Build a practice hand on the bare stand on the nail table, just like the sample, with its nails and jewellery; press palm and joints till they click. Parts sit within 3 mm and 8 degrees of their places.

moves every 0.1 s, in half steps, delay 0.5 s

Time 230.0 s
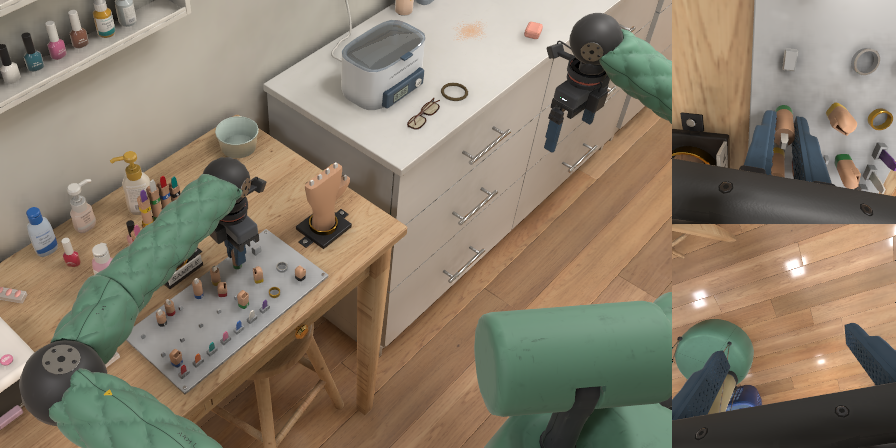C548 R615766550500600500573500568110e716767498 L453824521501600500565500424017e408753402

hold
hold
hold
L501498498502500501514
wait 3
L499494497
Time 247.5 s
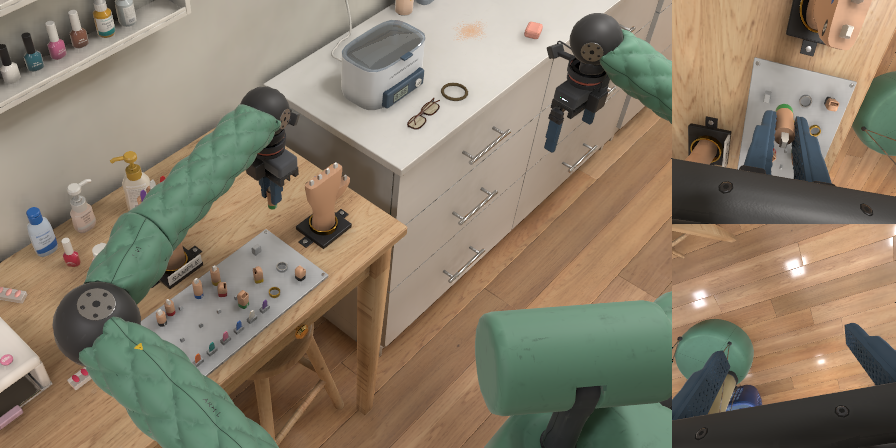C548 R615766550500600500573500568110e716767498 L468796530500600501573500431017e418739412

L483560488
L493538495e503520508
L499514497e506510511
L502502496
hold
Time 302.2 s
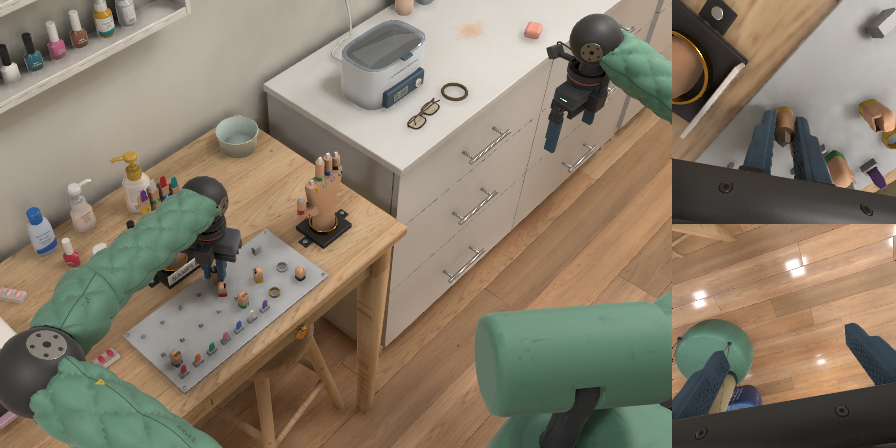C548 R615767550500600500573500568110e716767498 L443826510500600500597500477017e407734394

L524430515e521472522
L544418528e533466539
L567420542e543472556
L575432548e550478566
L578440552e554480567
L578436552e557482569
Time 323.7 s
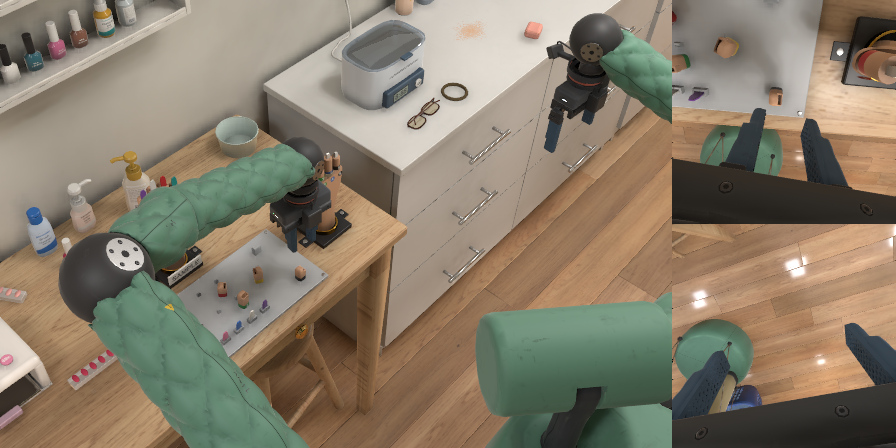C548 R615767550500600500573500568110e715767498 L486810515500600500575500566035e430707411

hold
hold
L501516498500500500496
L501534498500498500500
L499540497
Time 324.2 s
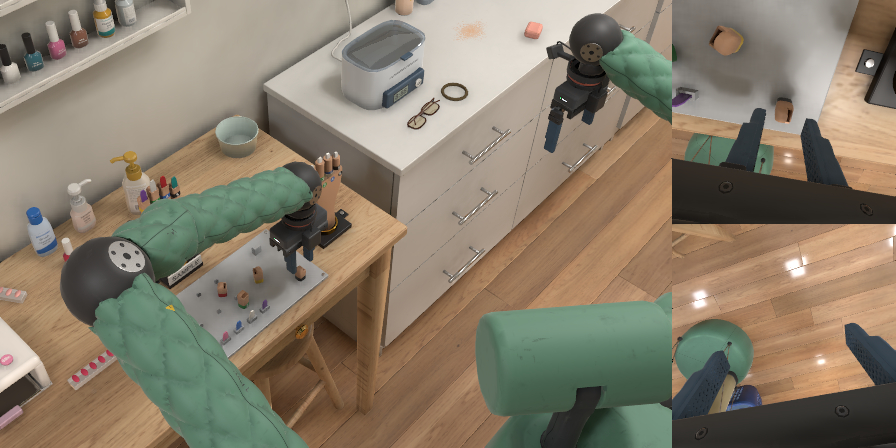C548 R615767550500600500573500568110e715767498 L485820514500600500570500571035e429711413

L499530497500498500500
L499516497
hold
hold
L501496498500500500469
L501498498
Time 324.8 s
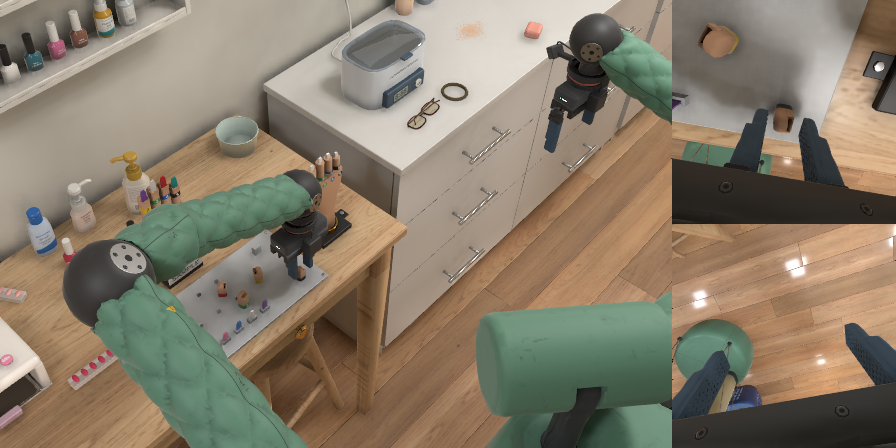C548 R615767550500600500573500568110e715767498 L485826514500600500570500571031e429714415

Le508506512
hold
hold
hold
hold
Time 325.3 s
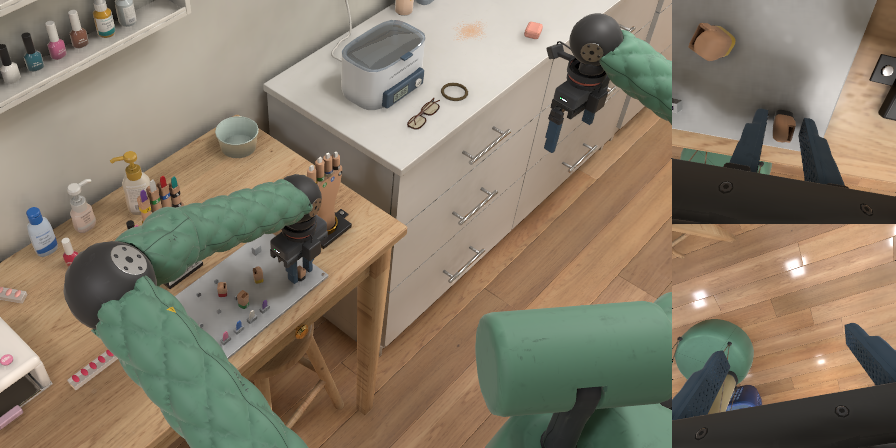C548 R615767550500600500573500568110e715767498 L485828514500600500570500572031e429716415

hold
L504478500500504500500
L512458503500510500500
L530438515502528501500e518492514
L552428527500546500500e529496528
L565420535500558500500e537498536
L565420537500560500500e536504538
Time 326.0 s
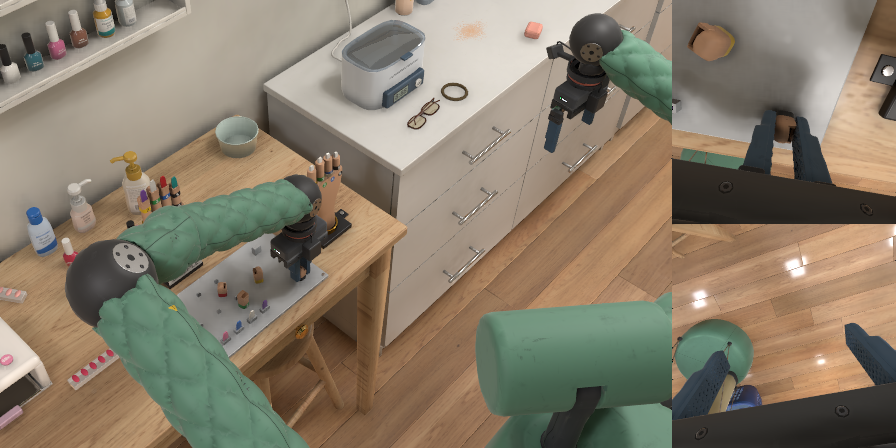C548 R615767550500600500573500568110e715767498 L485828514500600500570500572017e429715416

L557418540500562500500e536506538
L549416543501562498500e538508538
L538412552501564498500e540510539
L525412559502564501500e542514543
L511412566502564501500e542518544
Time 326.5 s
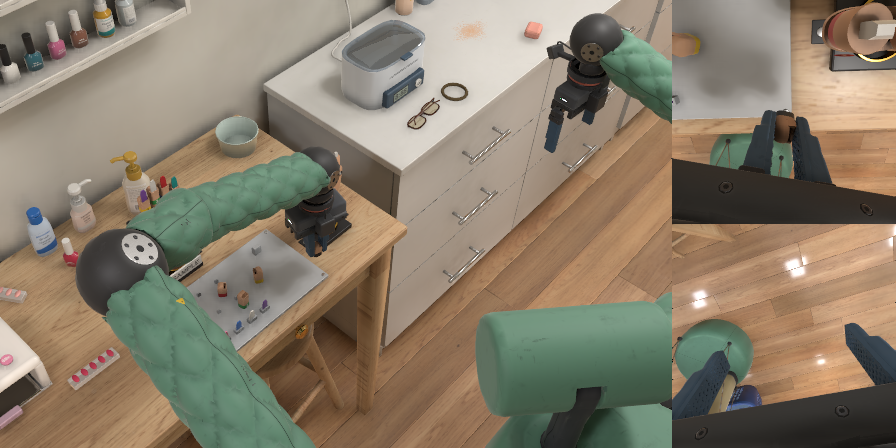C548 R615767550500600500573500568110e715767498 L497811520500600500591500542017e436711420

L497416566500564500500e544518543
L487418571500564500500e549520548
L482430571502560501500e551526548
L483464564502554501500e550534550
L486502551502544501500
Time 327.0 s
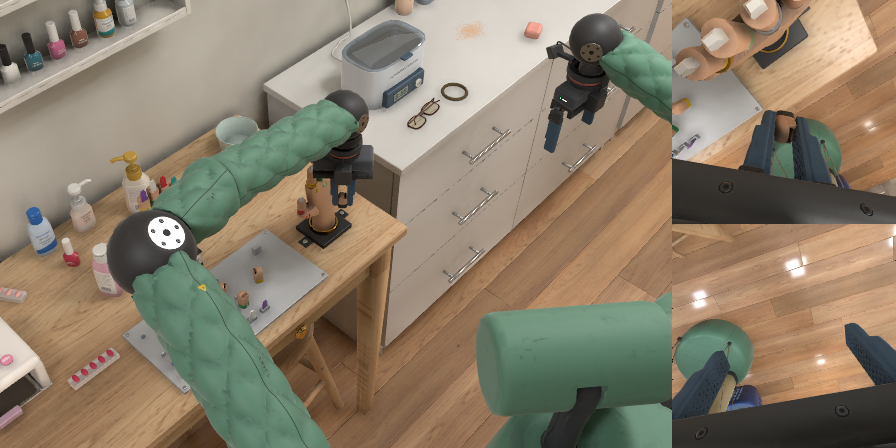C548 R615767550500600500573500568110e715767499 L507789534500600500599500486017e444711427

L490522528502528501500
L497526507
L497514497
hold
hold
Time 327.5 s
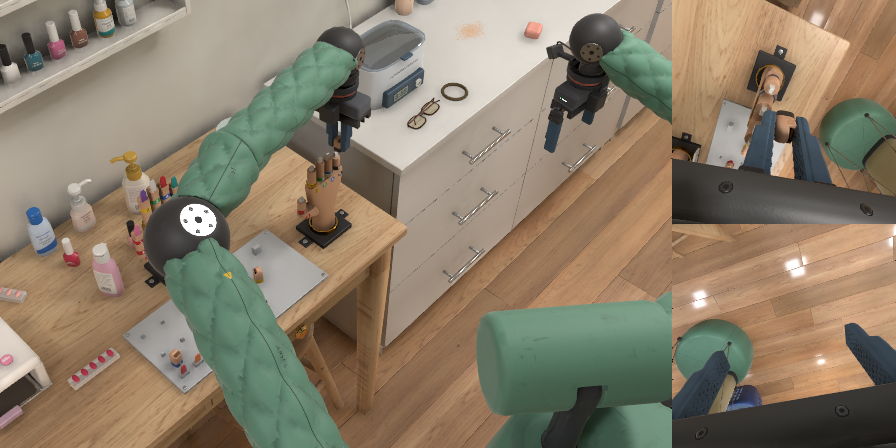C548 R615767550500600500573500568110e715767499 L504774553500600499578499437017e454717437

L501498498
hold
L499504497
L500510496
L500516496
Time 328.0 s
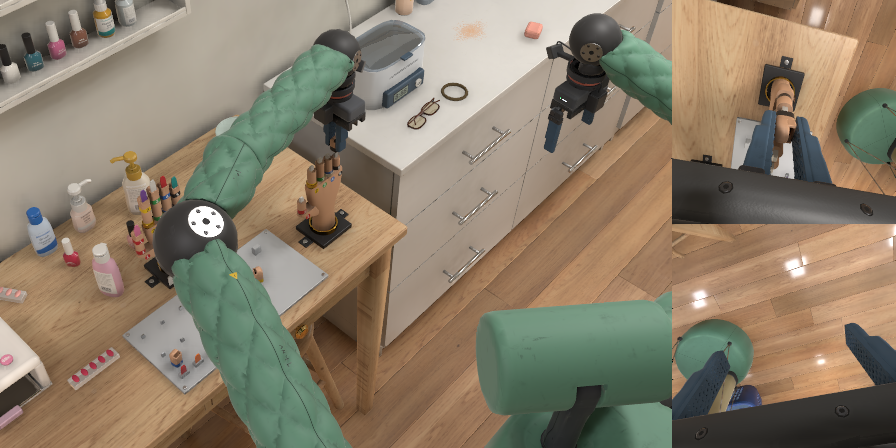C548 R615766550500600500573500568110e715767498 L503779555500600500572500431017e453719438

L500518496
L499520497e513516515
L499520497e513516515
L499518497
L499514497
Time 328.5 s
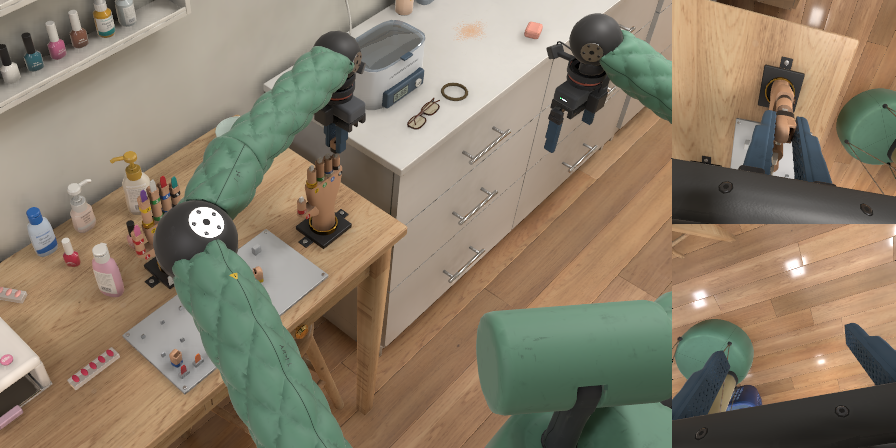C548 R615767550500600500573500568110e715767499 L503780556500600500572500431017e453720438

L499502497
L499496497
hold
L500496496
hold
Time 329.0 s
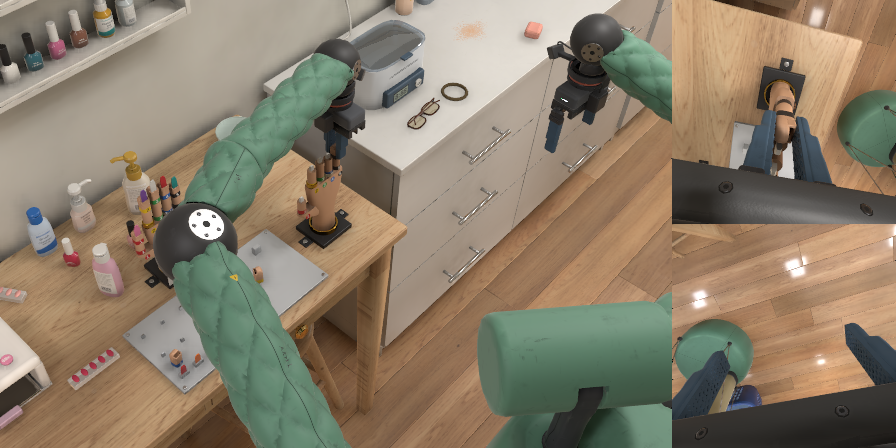C548 R615767550500600500573500568110e715767499 L503784556500600500572500431017e453721438

hold
hold
hold
L500494496
hold
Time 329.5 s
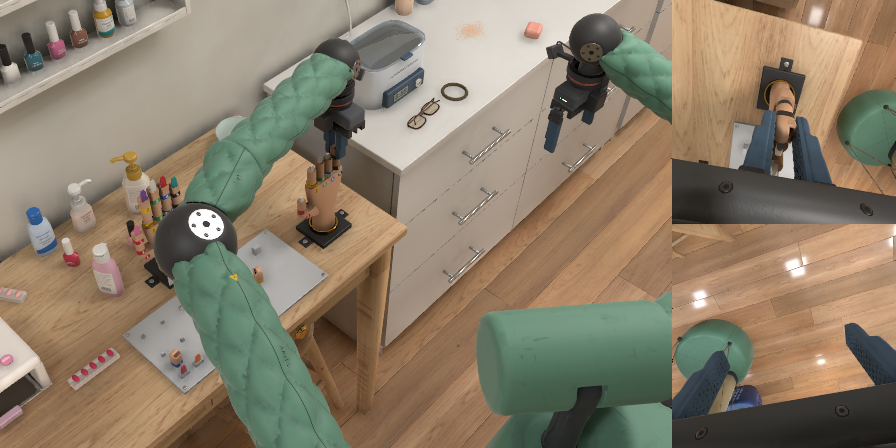C548 R615767550500600500573500568110e715767499 L503784556500600500572500431017e453721438

hold
L500494496500500500510
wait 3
L499488497
L499472497
L493450490500498500507
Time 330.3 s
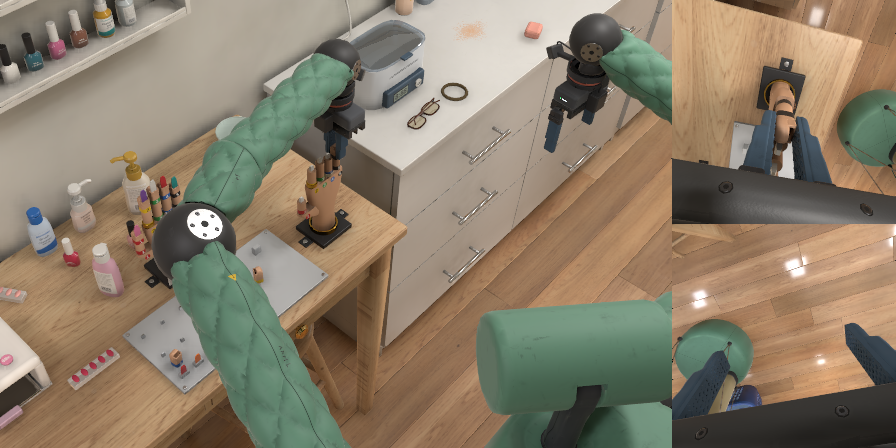C548 R615767550500600500573500568110e715767499 L503784555500600500572500431017e453721438

L480430476500492500500e502474490
L459444458500484500500e479472473
L441484441500476500500e454486460
L429526434500470500500e439506456
L429544434500470500500e437514455
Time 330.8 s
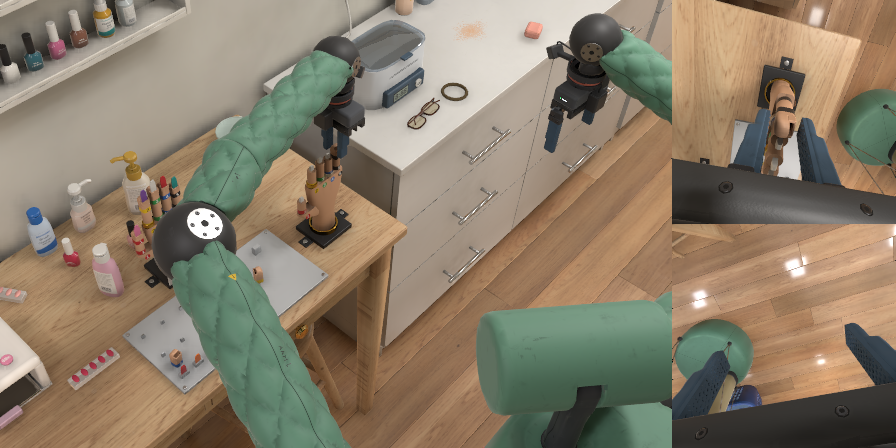C548 R615767550500600500573500568110e715767499 L503780555500600500572500431034e453719437

L432548435500472500500e440516456
L433548434500472500500e443516455
L433546434500472500500e448518455
L431548433500470500500e448518453
L433548434498472499500e452520455
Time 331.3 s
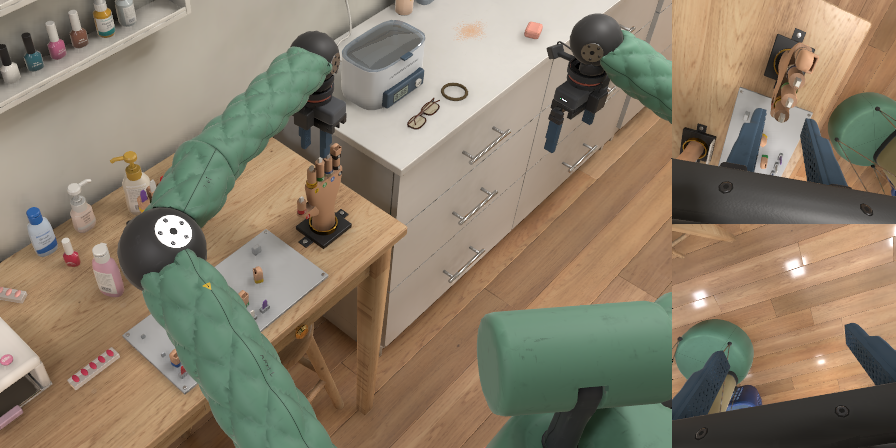C548 R615766550500600500573500568110e715767499 L489776543500600500584500446034e438714423

L431548433498472499500e452520451
L431550433500472500500e454522451
L430550435500472500500e456522450
L434554436500472500500e461524455
L439562440498474499500e465530461
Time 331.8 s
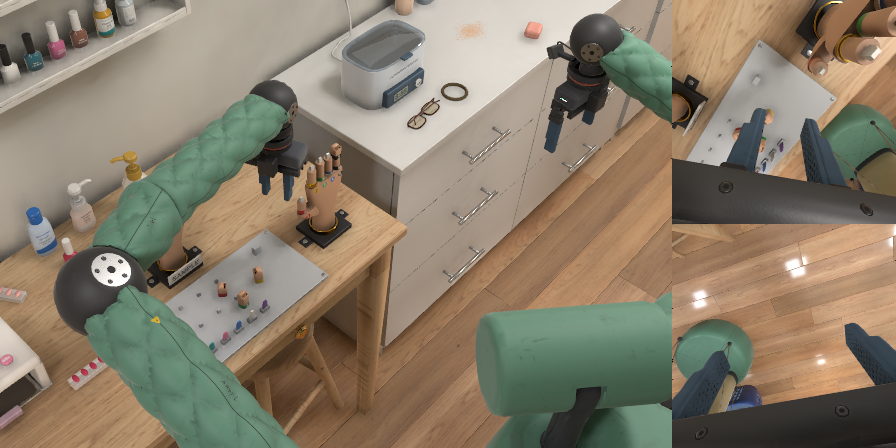C548 R615766550500600500573500568110e715767498 L472789526499600501595501470034e422716408

L451566452500480500500e471534472
L465572465500486500500e480536487
L481560479500492500500
L491542490500496500500
L497522497
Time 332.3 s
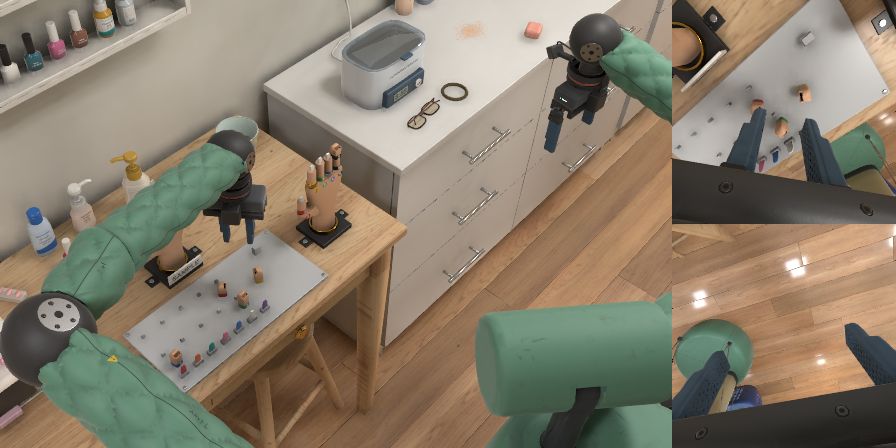C548 R615767550500600500573500568110e716767498 L455802511500600500600500493034e412719394

L499508497
hold
hold
L502516496500500500494
L501534498
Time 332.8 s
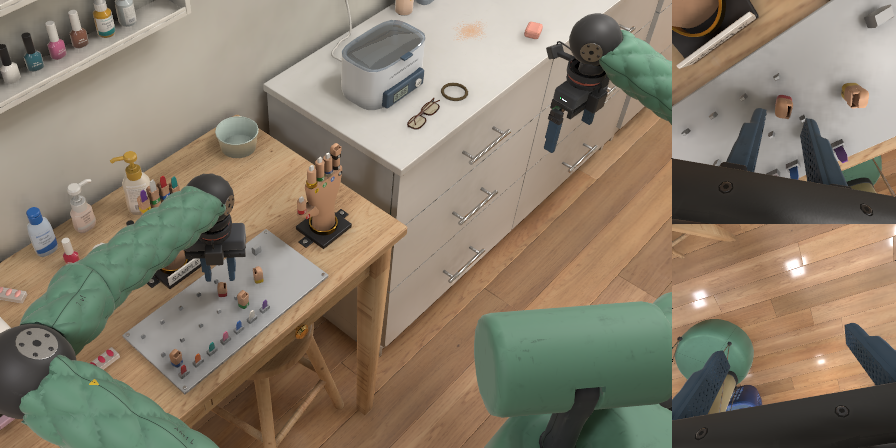C548 R615767550500600500573500568110e716767498 L447819503500600500600500505034e406726389

L501540498e504526521
L499530497e505518519
L502516496
hold
L501498498
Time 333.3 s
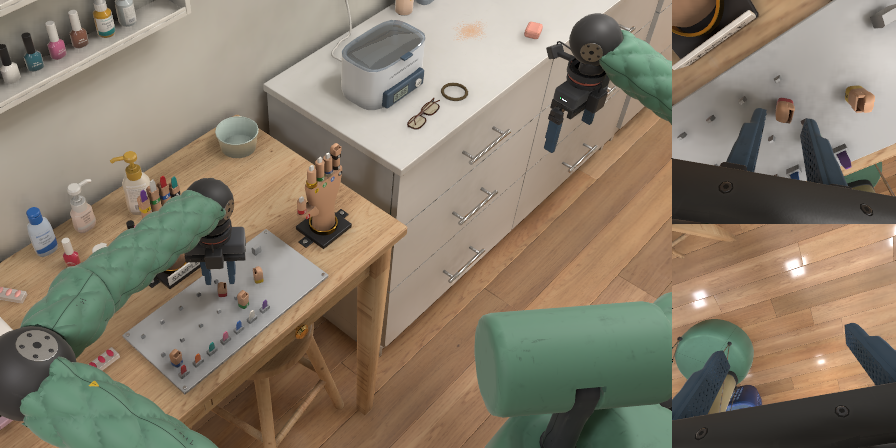C548 R615767550500600500573500568110e716767498 L447823503500600500600500505028e406729390

L498496499500498500472
L499498497
L501498498500500500500
hold
hold
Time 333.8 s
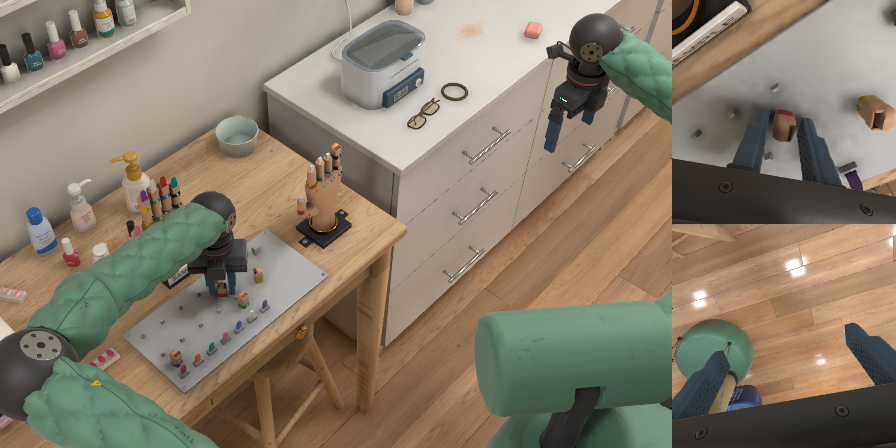C548 R615767550500600500573500568110e716767498 L447829503500600500600500505028e406730391

hold
hold
hold
hold
hold
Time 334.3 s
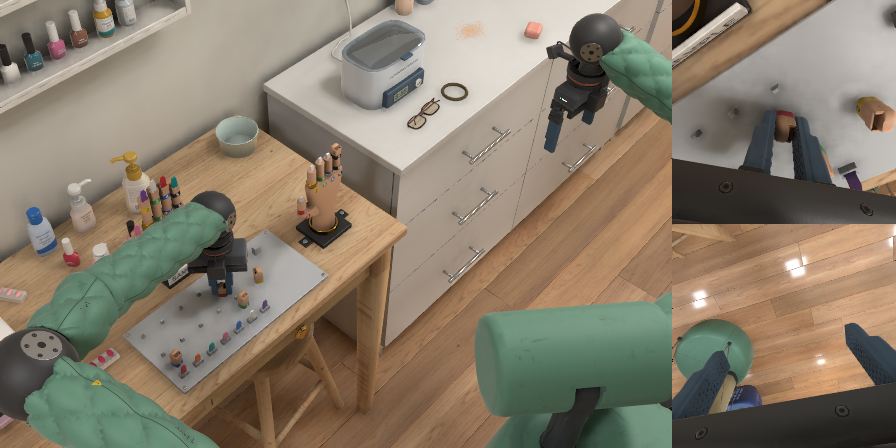C548 R615767550500600500573500568110e716767498 L447829503500600500600500505017e406730391

L503478499
L508454506500506500500
L529436524500518500500
L552430545500532500500e536482553
L570430559500540500500e547484568
L573434563500544500500e549490572
L574436561502544501500e552492571
L572434560502544501500e555494570
L573432563502544501500e557500573
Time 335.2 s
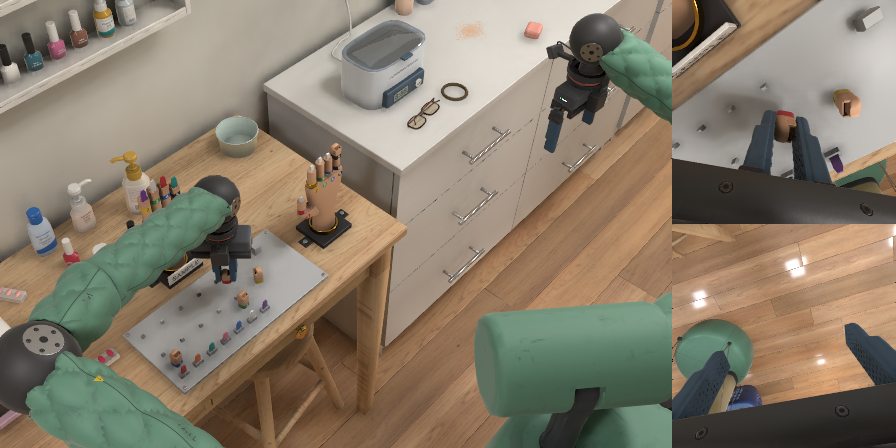C548 R615766550500600500573500568110e716767498 L453817509500600500600500493017e409726395

L572436560500544500500e560500572
L571440557500542500500e563500571
L561452551500536500500e558504562
L539476535503524499500e541512546
L521500518503514499500
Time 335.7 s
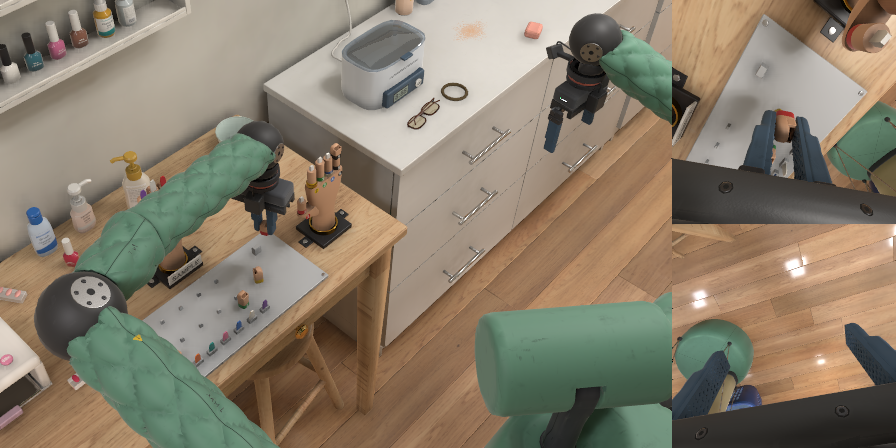C548 R615767550500600500573500568110e715767498 L470802524499600500591500458017e420722408

L509506504
L503500499500502500500
hold
hold
L499502497
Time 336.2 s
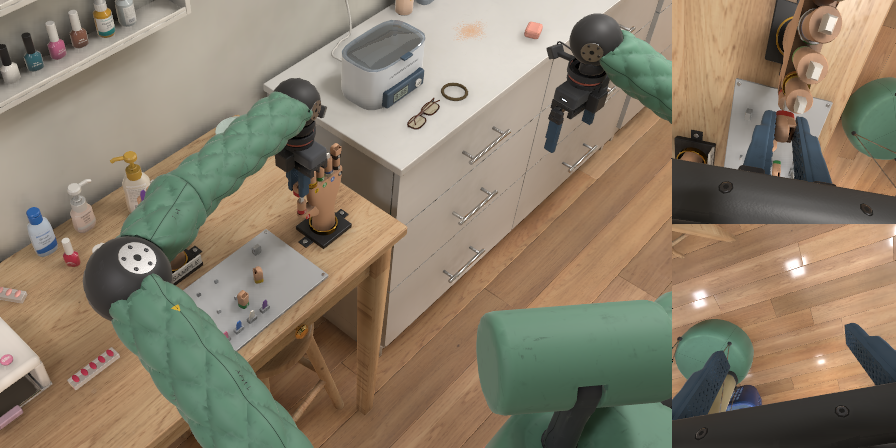C548 R615767550500600500573500568110e715767498 L485792537500600500574500432017e432721422

L499510497
L499516497
L500518496
L502520496
L502522496
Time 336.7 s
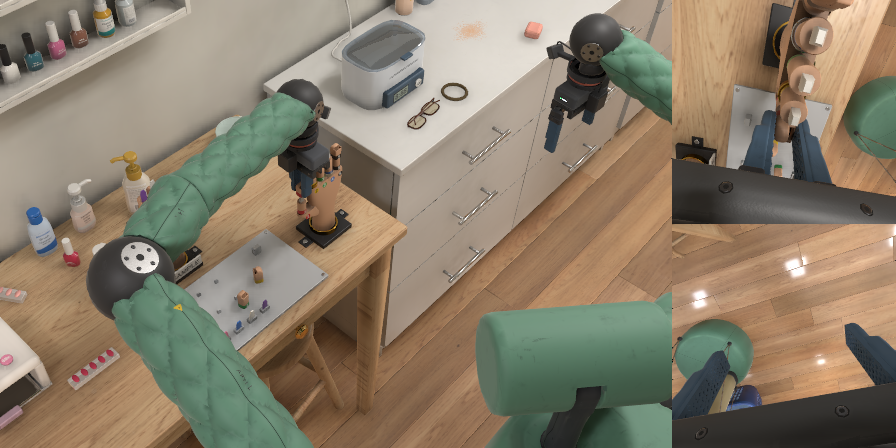C548 R615767550500600500573500568110e715767498 L486793538500600500572500431017e433722423

L499520497
L499514497
L499502497
L499498497e510502511
L501496498
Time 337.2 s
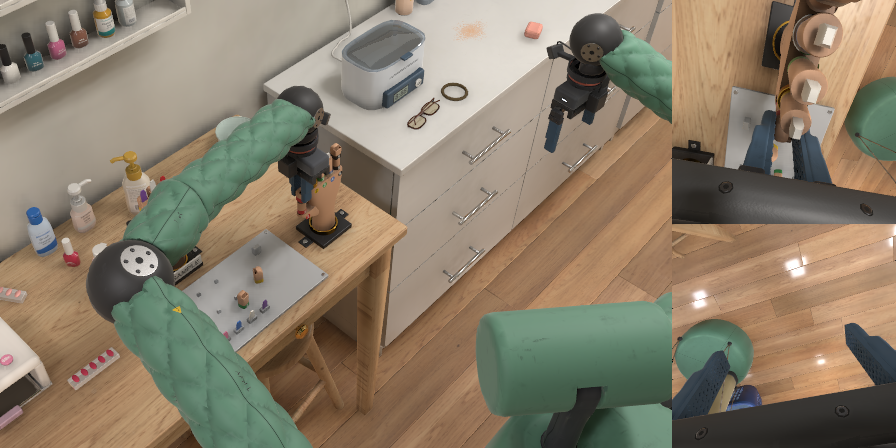C548 R615766550500600500573500568110e715767498 L486797538500600500572500431017e433724423

hold
hold
L500496496502500501510
hold
hold
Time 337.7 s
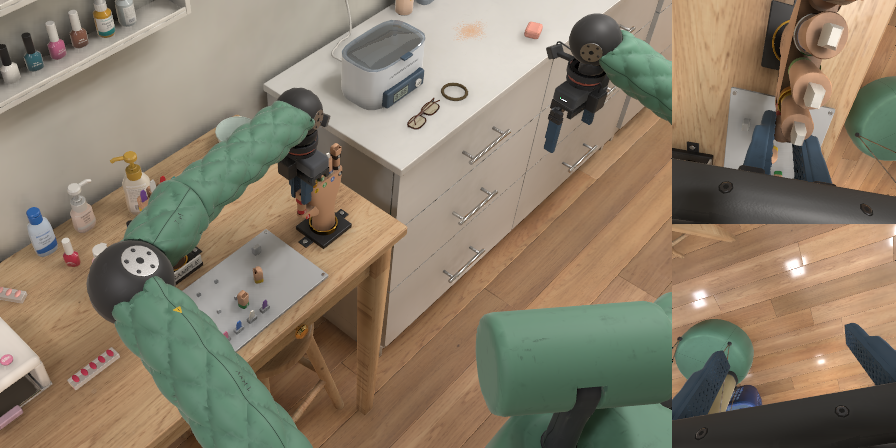C548 R615767550500600500573500568110e715767499 L486798538500600500572500431017e433724424

hold
L499494497
L501480498
L500460496500498500507
L491442485500486500500
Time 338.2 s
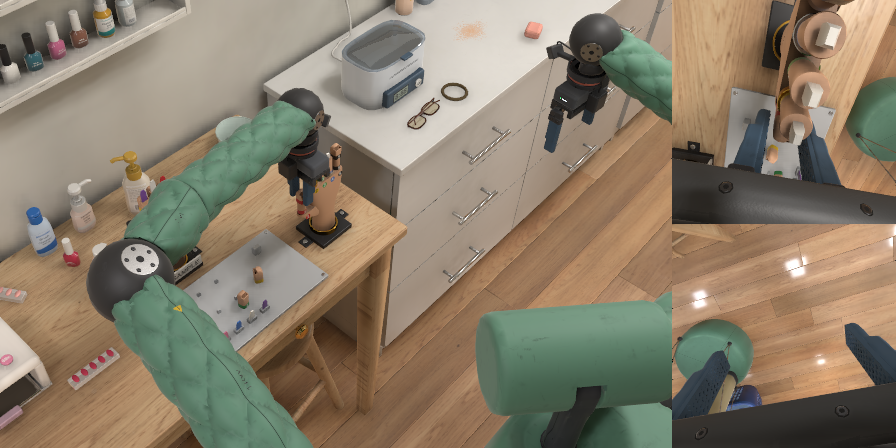C548 R615767550500600500573500568110e715767498 L486797538499600500572501431027e433723423

L479440473501470498500e496472483
L466482459500452500500e483482473
L458538447500438500500e470502469
L454570445500434500500e464518471
L452578444501432498500e466518472
L455580443498432499500e470518474
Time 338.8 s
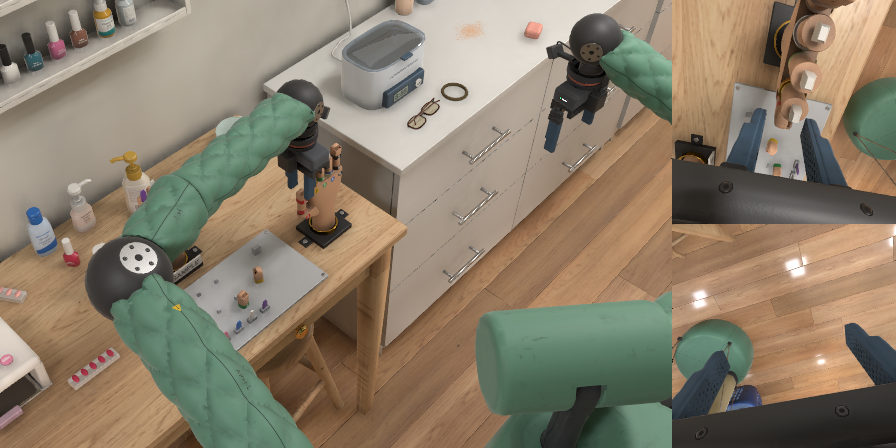C548 R615767550500600500573500568110e715767498 L485789536499600500577501436034e432718420

L456574446500436500500e473518477
L463566451500442500500e476520481
L466558457500448500500e480520485
L475542467500462500500e488518493
L485526478500478500500e494514499
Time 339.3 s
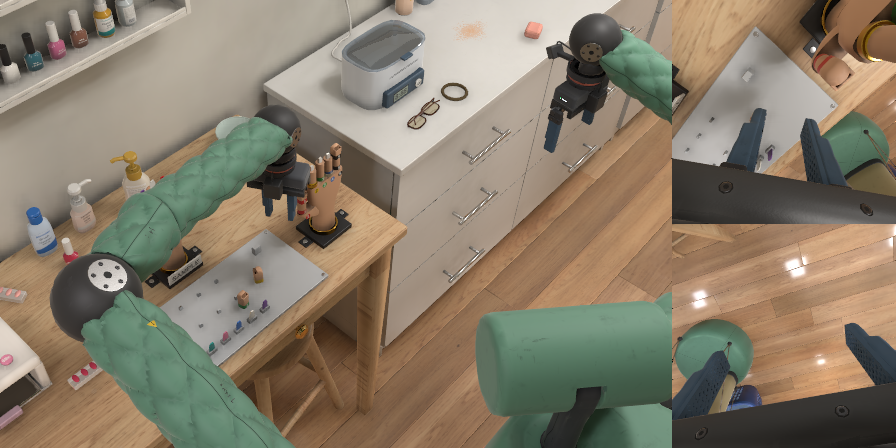C548 R615767550500600500573500568110e715767498 L473802523500600500599500488034e422718409

L491510490500490500500e499512506
L496502494500496500500e502510510
hold
hold
hold
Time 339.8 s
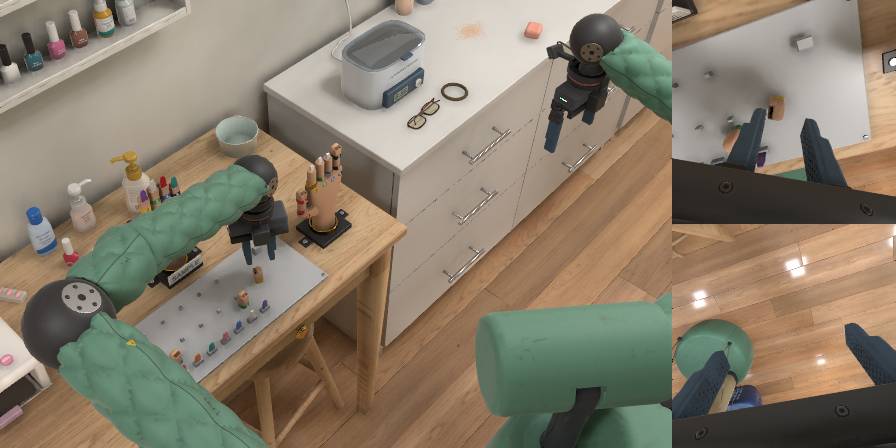C548 R615767550500600500573500568110e716767498 L465818513500600500595500532034e416721403

hold
L501514498500500500497
L501534498
L498538499
L498530499
L499516497
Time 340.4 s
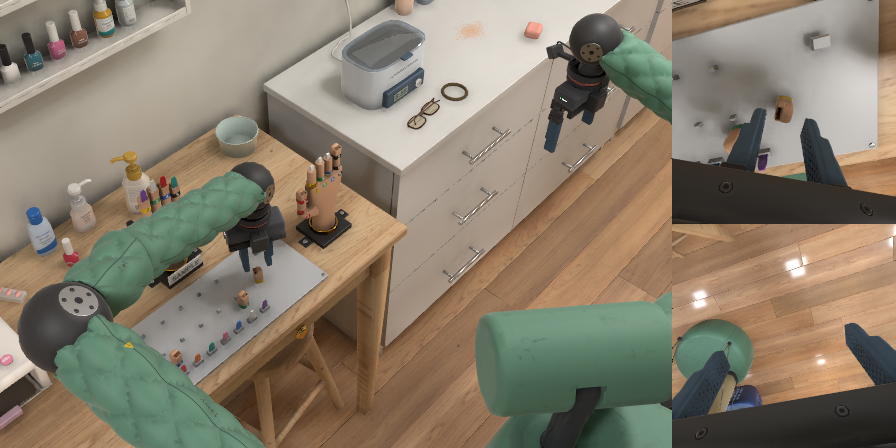C548 R615767550500600500573500568110e715767498 L464819512500600500594500535034e416721402

L502506496e507508514
hold
hold
hold
L499496497500500500469
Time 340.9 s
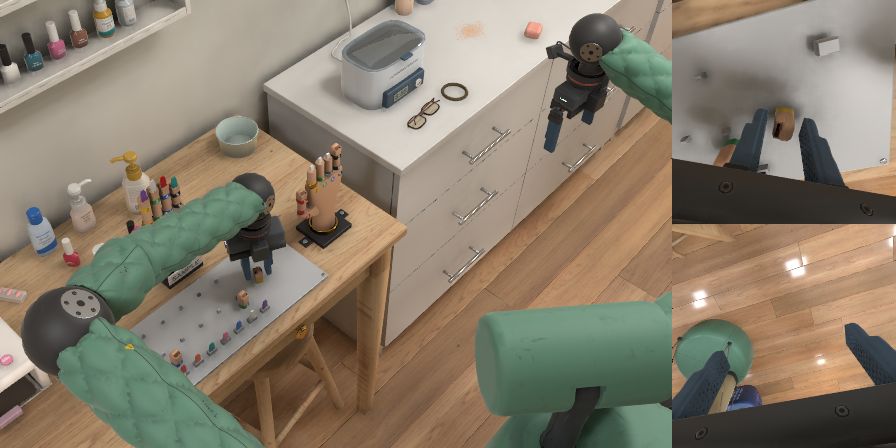C548 R615767550500600500573500568110e715767498 L464827512500600500594500535031e416726404

hold
hold
hold
hold
hold
hold
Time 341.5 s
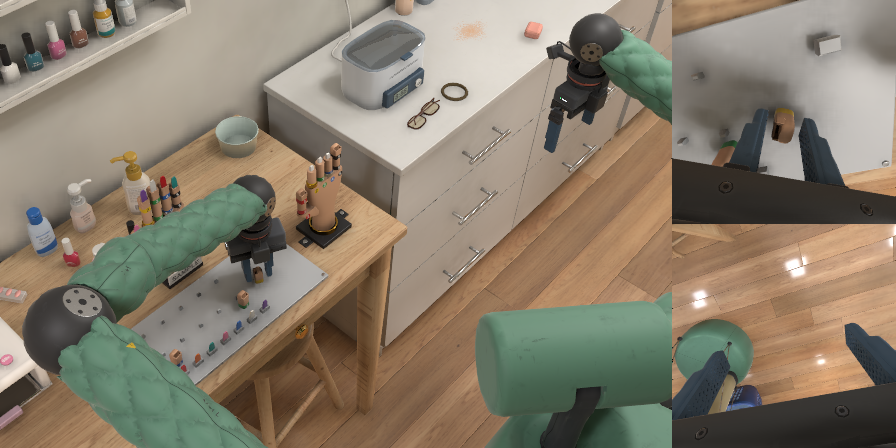C548 R615767550500600500573500568110e715767498 L464827512500600500594500535031e416725404

hold
L501480498
L504460502501494498500
L512438512501474498500e519476512
L523428523500450500500e533462523
L529424533499436502500e545456533
L534428537500430500500e549458537
L532432536500430500500e549462537
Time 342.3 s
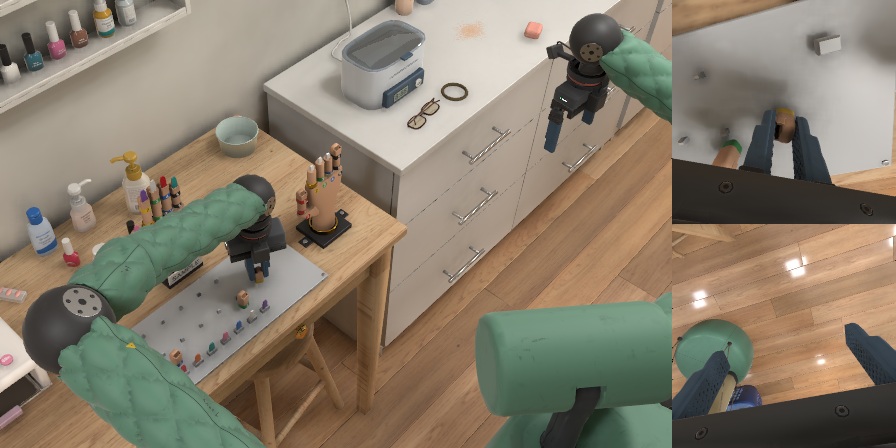C548 R615767550500600500573500568110e716767498 L464826512500600500594500535017e416724404

L533432534500428500500e552462536
L533430534502428501500e555462535
L533432534502430501500e556464536
L532430536500428500500e560464537
L534428537501426498500e564466539
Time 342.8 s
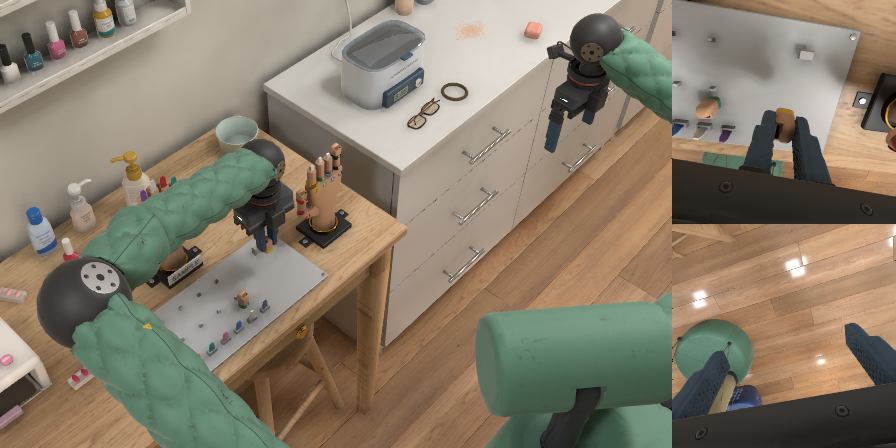C548 R615767550500600500573500568110e715767498 L471807520500600500565500576017e426710409

L533432534500428500500e564470534
L532430536500428500500e567470536
L532432536500430500500e568472534
L531436533500430500500e569476537
L528454530500436500500e563488536
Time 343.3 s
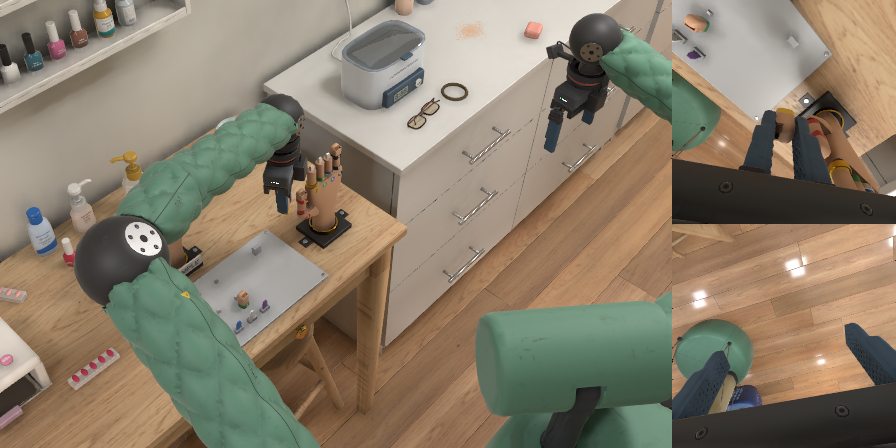C548 R615767550500600500573500568110e715767498 L480790530500600500505500600017e440698415

L525478524502448501500e550500535
L516504514502468501500e530514531
L505516504500486500500e515520526
L499514497e506520520
hold
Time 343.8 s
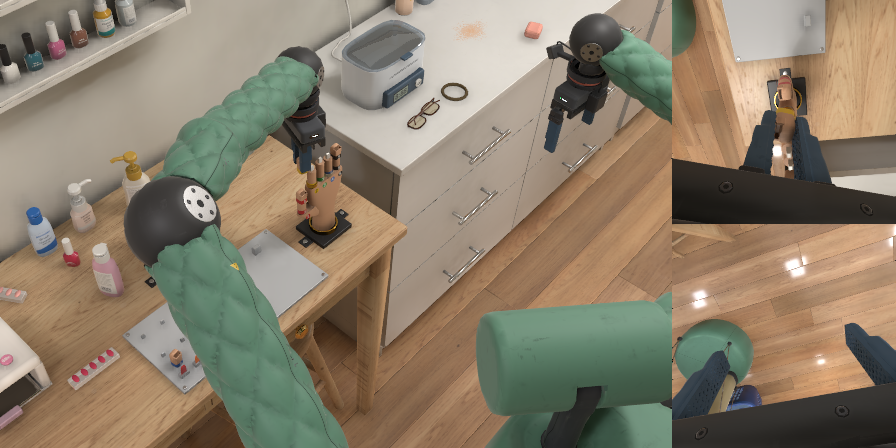C548 R615767550500600500573500568110e715767498 L488773540501600499443501582017e456688421

hold
hold
L501502498
L501510498
L501512498
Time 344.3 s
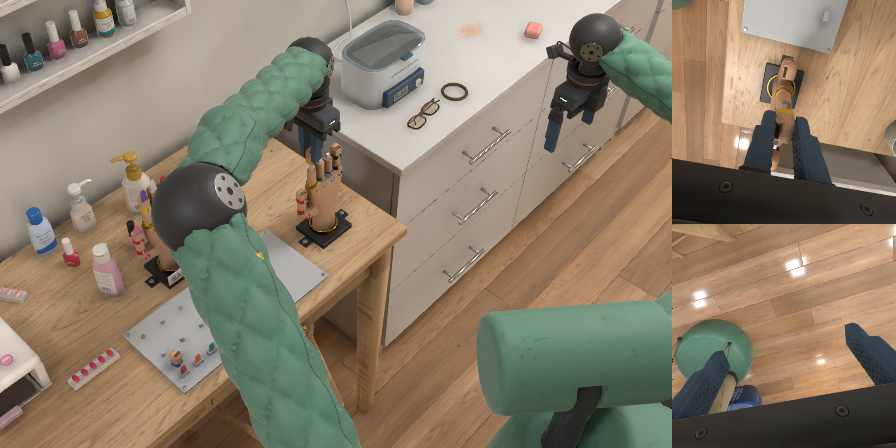C548 R615767550500600500573500568110e715767499 L491775543501600500428501569017e460688423

L499510497
L499504497
L500502496
L500502496
L499504497
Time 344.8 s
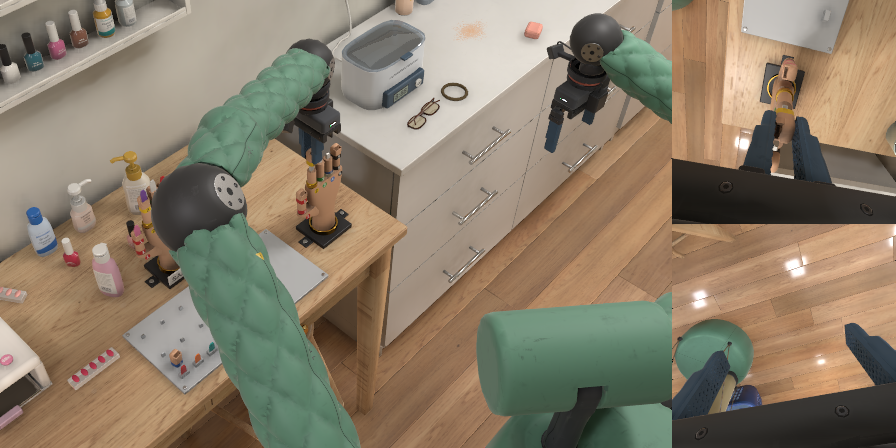C548 R615767550500600500573500568110e715767499 L491776543501600500428501569017e460689423

L499512497
L499520497
L499518497
hold
L501502498
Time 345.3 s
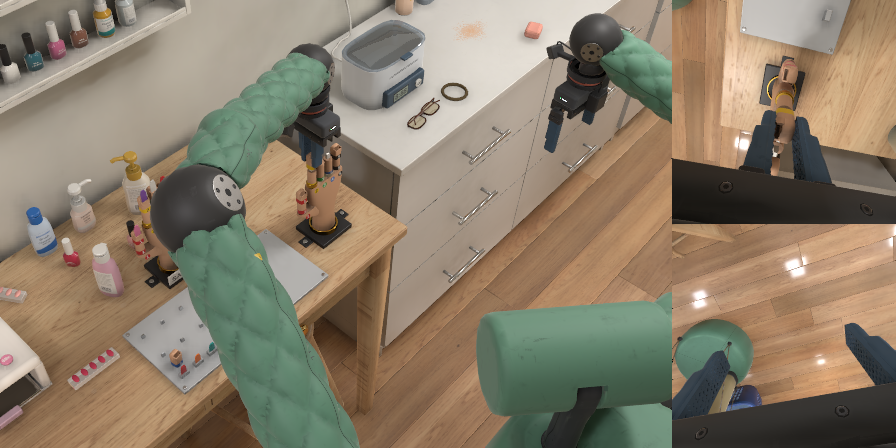C548 R615767550500600500573500568110e715767499 L491778543500600500428501569017e459690424

L501496498
hold
hold
L500494496
hold
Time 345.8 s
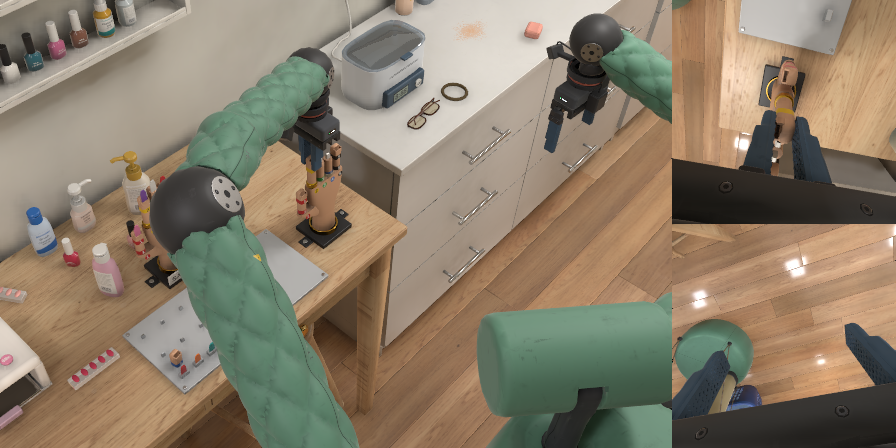C548 R615767550500600500573500568110e715767499 L491780543501600500428501569017e459691424

hold
hold
L501496498500500500510
hold
hold
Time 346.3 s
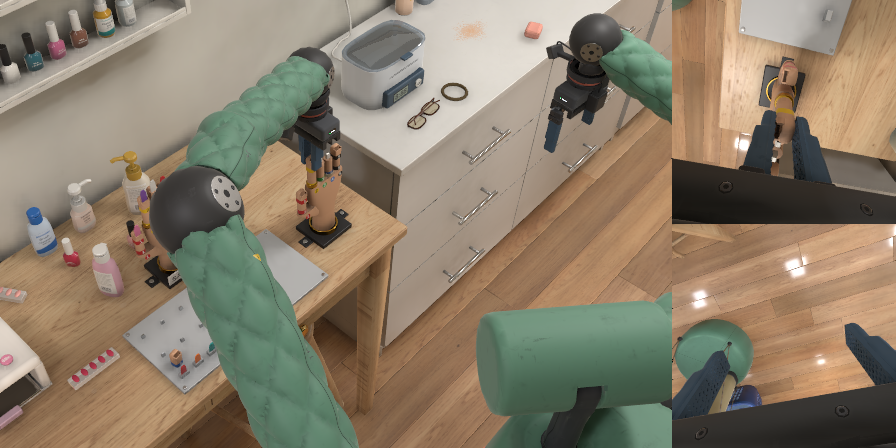C548 R615767550500600500573500568110e715767499 L491780543500600499428501569017e458691424

hold
L500486496e511504509
L500468496
L493452486502498501507
L479446469502496501500
L463470449500494500500e477484468
L455518434500494500500e464494467
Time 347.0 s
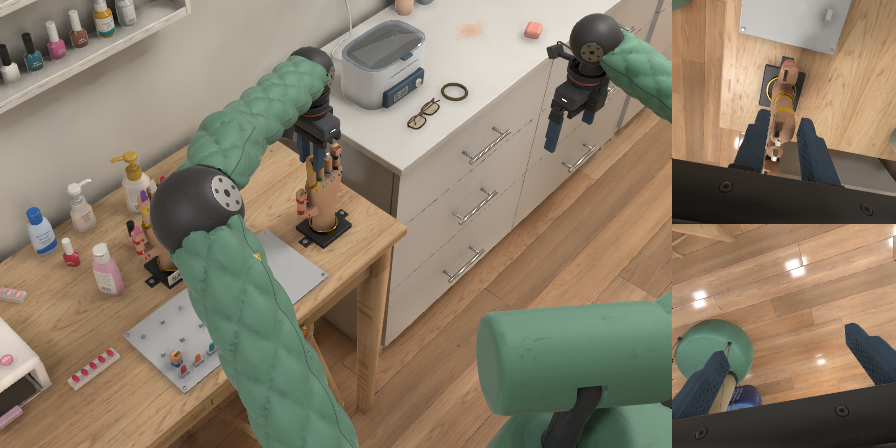C548 R615767550500600500573500568110e715767499 L491779543501600499428501569027e459690424

L453560432500494500500e457508473
L451574433500492500500e456514476
L453574433498492499500e459516480
L455574432498494499500e460516481
L456574431500494500500e460518481
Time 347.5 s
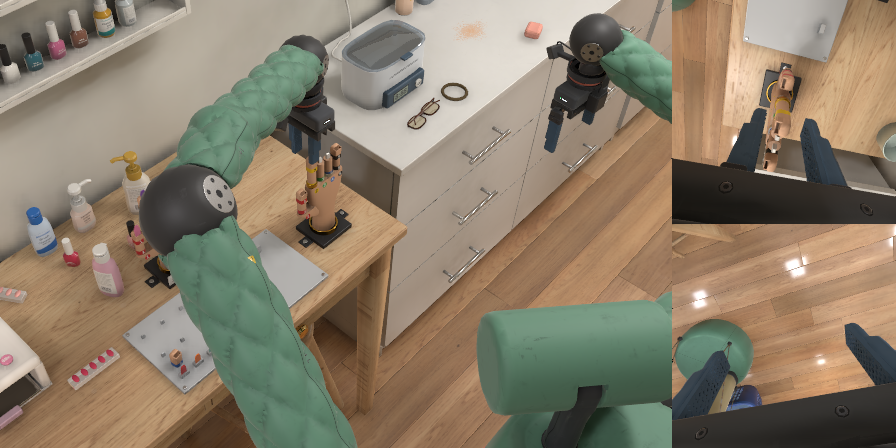C548 R615767550500600500573500568110e715767499 L487770538500600500426500567034e456684417

L453574432500492500500e462520481
L452576431500492500500e464524482
L455574434500494500500e467524486
L457570438500494500500
L462564442500494500500
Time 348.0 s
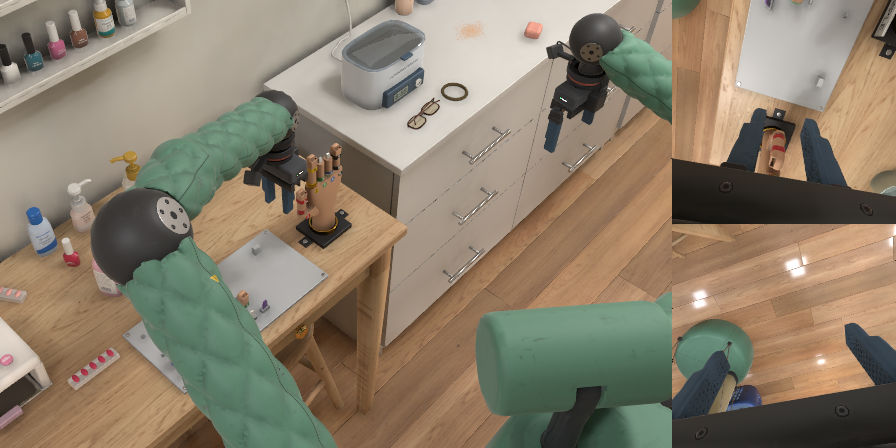C548 R615767550500600500573500568110e715767498 L474791519500600500422500563034e442684405

L469552451
L479532467500498500500
L486516481499498502500
L495504491
hold
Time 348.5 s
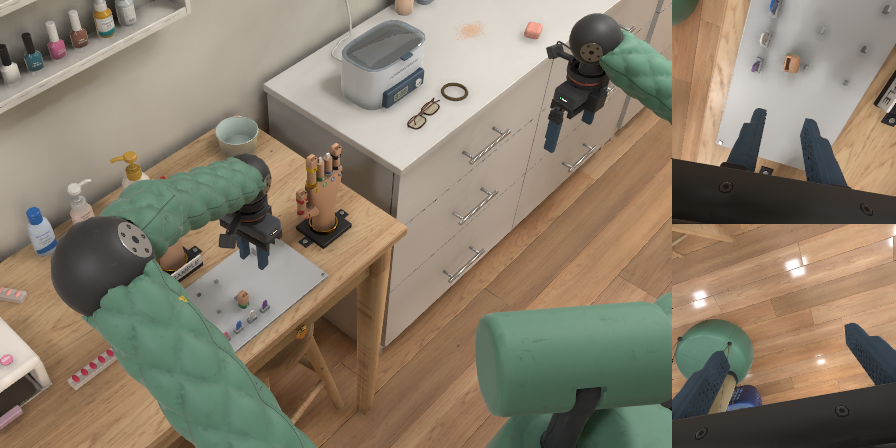C548 R615767550500600500573500568110e715767498 L462811502501600500418500557034e433688397

hold
hold
L499516497500500500497
L499534497e501524529
L501540498e502526531
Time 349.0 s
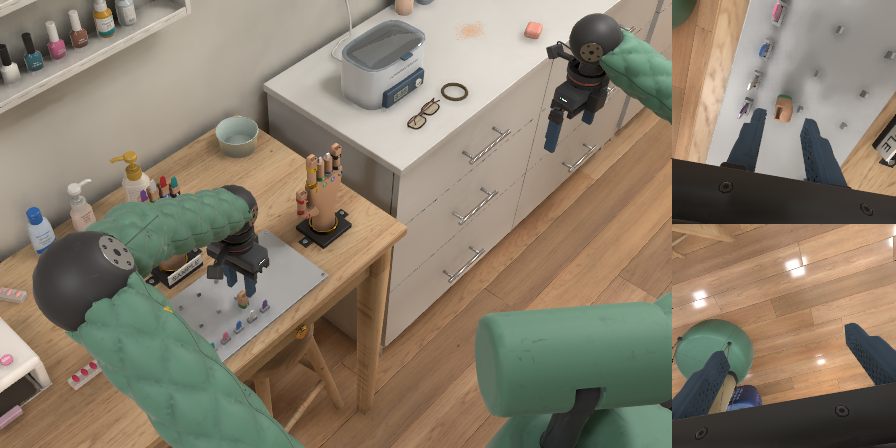C548 R615767550500600500573500568110e715767498 L458818496500600500417500556034e431689396

L501530498e500524524
L502516496e499520517
L502504496e499514513
Le500510511
hold
